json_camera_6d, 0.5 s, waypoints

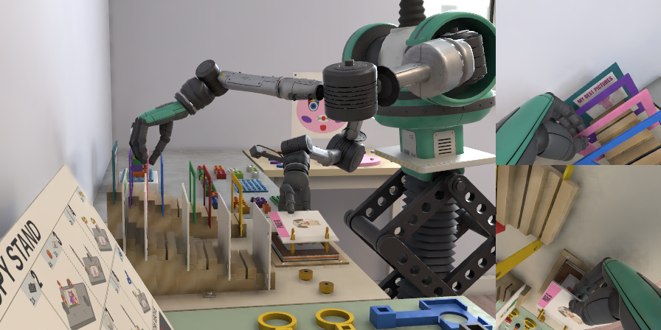R 94 107 1296, 1 27 -96, -14 95 27, 0, tips 15 40 124, 20 53 126, 5 53 124, -13 51 122, -27 49 109. L -215 -15 1261, -20 97 14, 97 17 19, 2, tips 15 -38 125, 21 -56 125, 4 -55 125, -12 -54 122, -28 -54 110. Base. Camera 391, 1 -98 -17
{"right": {"position": [0.094, 0.107, 1.296], "rotation": [-0.991, -0.130, -0.044, -0.137, 0.953, 0.271], "gripper": 0.000, "thumb": [0.015, 0.040, 0.124], "index": [0.020, 0.053, 0.126], "middle": [0.005, 0.053, 0.124], "ring": [-0.013, 0.051, 0.122], "little": [-0.027, 0.049, 0.109]}, "left": {"position": [-0.215, -0.015, 1.261], "rotation": [-0.162, -0.174, 0.971, 0.967, 0.168, 0.192], "gripper": 0.002, "thumb": [0.015, -0.038, 0.125], "index": [0.021, -0.056, 0.125], "middle": [0.004, -0.055, 0.125], "ring": [-0.012, -0.054, 0.122], "little": [-0.028, -0.054, 0.110]}, "base": [0.000, 0.000, 0.000]}

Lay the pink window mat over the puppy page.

{"right": {"position": [0.094, 0.111, 1.297], "rotation": [-0.991, -0.129, -0.043, -0.136, 0.954, 0.267], "gripper": 0.000, "thumb": [0.015, 0.057, 0.117], "index": [0.020, 0.041, 0.121], "middle": [0.005, 0.051, 0.123], "ring": [-0.012, 0.050, 0.121], "little": [-0.027, 0.049, 0.109]}, "left": {"position": [-0.214, -0.015, 1.261], "rotation": [-0.163, -0.173, 0.971, 0.967, 0.168, 0.192], "gripper": 0.000, "thumb": [0.016, -0.052, 0.121], "index": [0.021, -0.051, 0.124], "middle": [0.004, -0.051, 0.125], "ring": [-0.012, -0.052, 0.122], "little": [-0.027, -0.050, 0.110]}, "base": [0.000, 0.000, 0.000]}
